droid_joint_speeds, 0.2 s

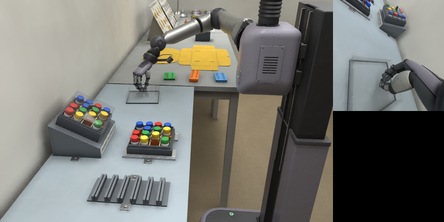R joints 111 73 53 104 -72 -38 -26, 491 -235 46, 0 -1 -100, 71 71 0, 9, tips 13 27 105, 20 49 106, 6 49 105, -9 34 56. Torso joints 717. Base. Camera 264 992 533, 9 -90 -43, -100 -10 0

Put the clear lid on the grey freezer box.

[0.00, 0.00, 0.00, 0.00, 0.00, 0.00, 0.00, 1.00, 0.000, -0.013, -0.001, 0.000, -0.011, -0.002, 0.000, -0.008, 0.000, 0.000, 0.000, 0.000, 0.000, 0.000, 0.000, 0.00]
